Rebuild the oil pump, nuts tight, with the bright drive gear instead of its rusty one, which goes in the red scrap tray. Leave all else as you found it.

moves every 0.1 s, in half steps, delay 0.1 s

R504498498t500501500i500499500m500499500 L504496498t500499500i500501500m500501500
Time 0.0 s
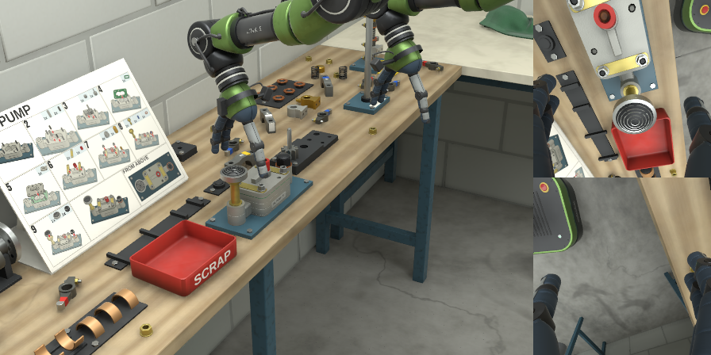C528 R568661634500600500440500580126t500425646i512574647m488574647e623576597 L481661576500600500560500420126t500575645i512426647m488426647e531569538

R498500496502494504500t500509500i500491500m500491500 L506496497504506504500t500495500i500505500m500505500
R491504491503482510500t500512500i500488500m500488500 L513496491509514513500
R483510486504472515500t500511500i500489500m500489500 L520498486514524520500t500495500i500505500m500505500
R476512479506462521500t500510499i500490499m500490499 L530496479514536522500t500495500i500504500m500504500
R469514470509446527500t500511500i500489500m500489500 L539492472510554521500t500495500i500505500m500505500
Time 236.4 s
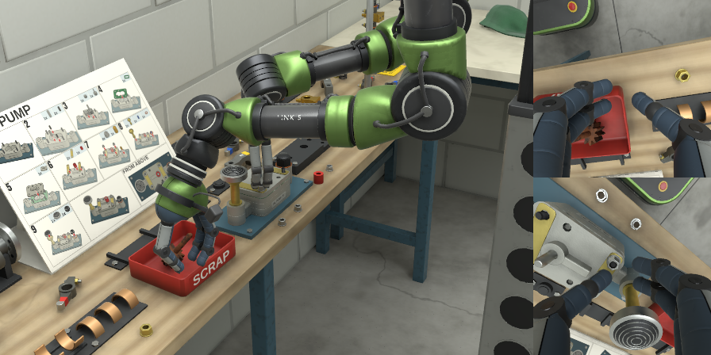C528 R490670572500600500519500402021t500481645i512519647m488518646e573595582 L461672505500600500427500431020t500519645i512482647m488482647e554598491

hold
hold
R504492502500486500500
R504486504500472500500
R505492509500448500500
R505502513500430500500
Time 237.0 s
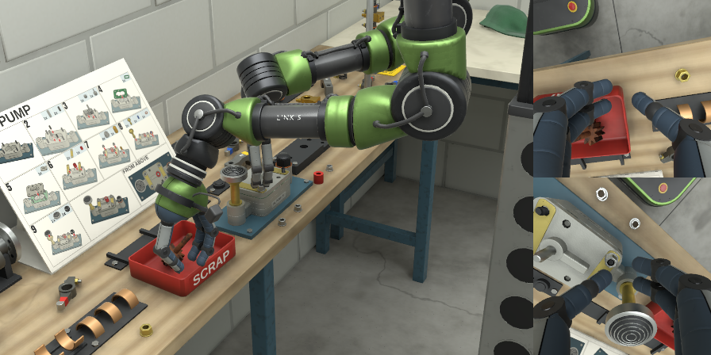C528 R490669572500600500524500403021t500481645i512519647m488518646e574595582 L461672505500600500427500431020t500519645i512482647m488482647e554598491

R506512517500418500500
R504516517500414502500
R504520517500420502500
R504524515500430502500
R503524510500452502500
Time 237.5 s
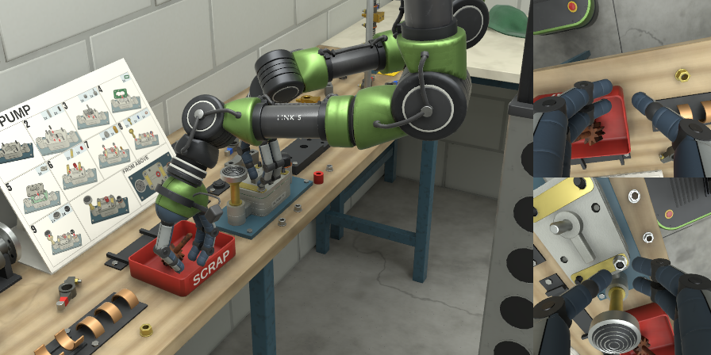C528 R490671575501600500572499430021t500481645i512519647m488518646e584598587 L461672505500600500427500431020t500519645i512482647m488482647e554598491

R503522506500472502500
R504516502
hold
hold
hold
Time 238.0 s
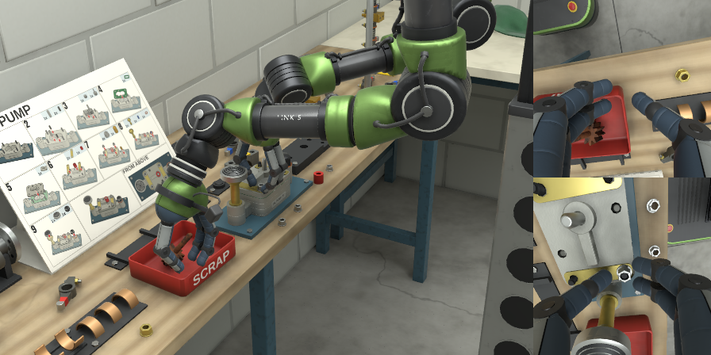C528 R490675576500600500582500443021t500481645i512519647m488518646e586598587 L461672505500600500427500431020t500519645i512482647m488482647e554598491

hold
Rt500505500i500494500m500495500
hold
Rt500505500i500494499
Rt500505500i500494499m500495500
R502500498t500505500i500494500m500495500
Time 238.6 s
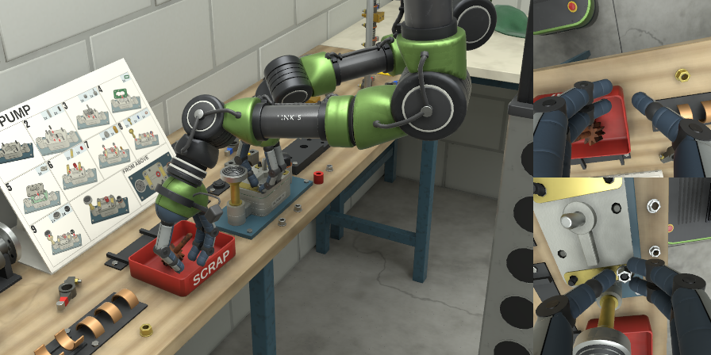C528 R490675576500600500582500443010t500486646i512512647m488513646e586598587 L461672505500600500427500431020t500519645i512482647m488482647e554598491

Rt500505500m500495500
Rt500505500i500495500m500495500
Rt500505500i500495500m500495500
Rt500506500m500495500
Rt500506497i500495498m500496498
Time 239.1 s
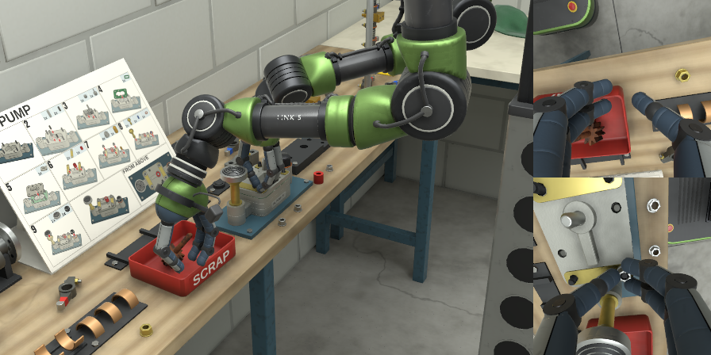C528 R490674576500600500582500443001t500490646i512507647m488509647e586598587 L461672505500600500427500431020t500519645i512482647m488482647e554598491

Rt500514493i500490495m500489495
Rt500520489i500485492m500483492
Ri500485493m500482492
hold
hold
R502500500500526500500
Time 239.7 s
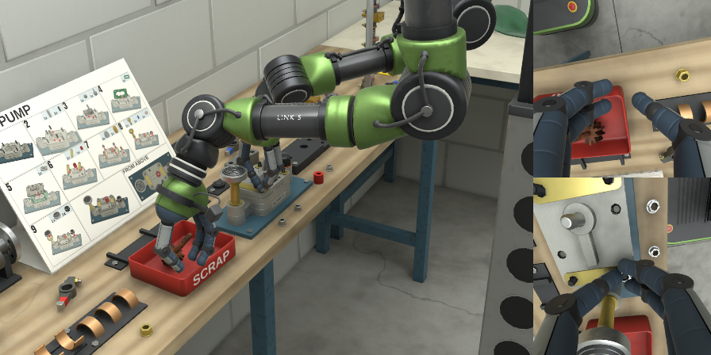C528 R490675576500600500582500443000t500492645i512504646m488509647e586598587 L461672505500600500427500431020t500519645i512482647m488482647e554598491

R502502500500550500500
R504502500502572500500
R506504501502576500500i500491495
R510508497500560500500i500495497m500490495
Rt500512494m500495498
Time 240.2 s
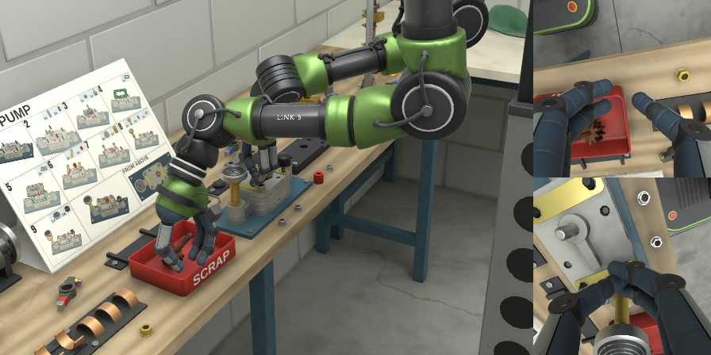C528 R489673576500600500558500419000t500499642i512495642m488497642e580597585 L461672505500600500427500431020t500519645i512482647m488482647e554598491

hold
hold
R511510495500502498500
hold
hold
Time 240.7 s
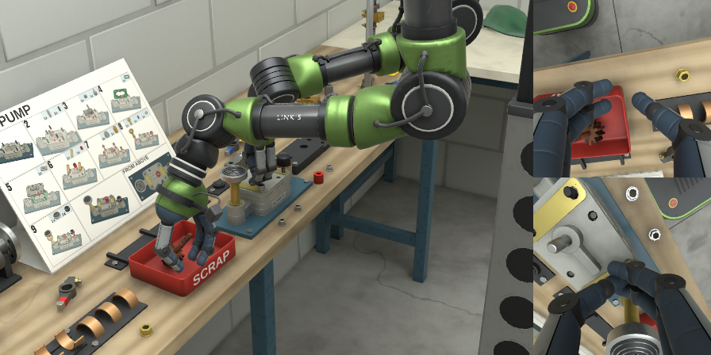C528 R489673576499600500549501413000t500499642i512495642m488497643e579597585 L461672505500600500427500431020t500519645i512482647m488482647e554598491

R511504495t500511494i500497498m500496497
R511500495
R511496495m500497498
R510492497t500505497i500502500m500502500
R510492497t500499500i500507503m500507503
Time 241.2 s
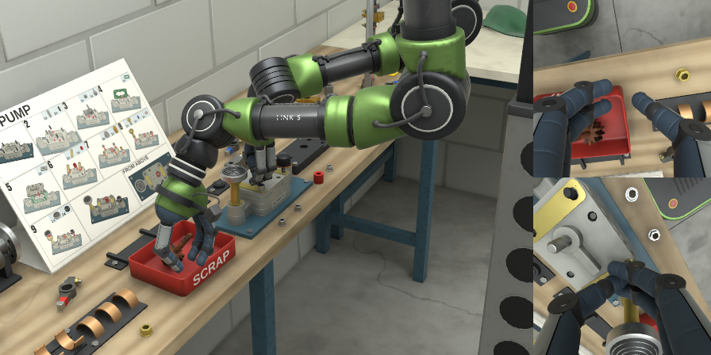C528 R490673576499600500549501413000t500498642i512495642m488497642e579597585 L461672505500600500427500431020t500519645i512482647m488482647e554598491

Rt500495502i500510504m500509504
R506494497t500494502m500509504
Ri500509504m500508503
Rt500493502
Rm500508503
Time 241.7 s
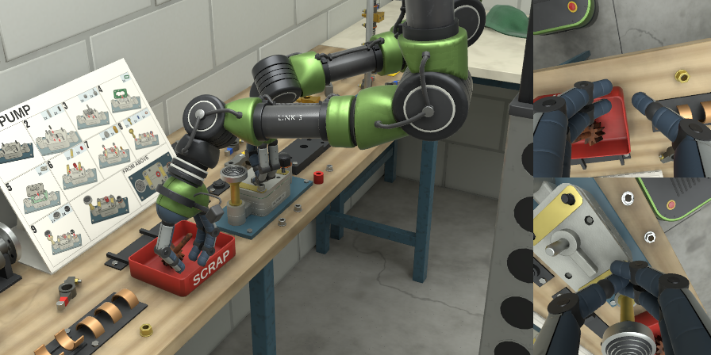C528 R491672576500600500549500413000t500499641i512497643m488500644e580597585 L462672505500600500427500431020t500519645i512482647m488482647e554598491

Ri500509504
Rt500492502i500510504m500509503
R505496494500494500500t500491502i500512504m500510503
R506490485500484500500t500485503i500518505m500516504
R507486477500476500500t500479504i500524506m500522505
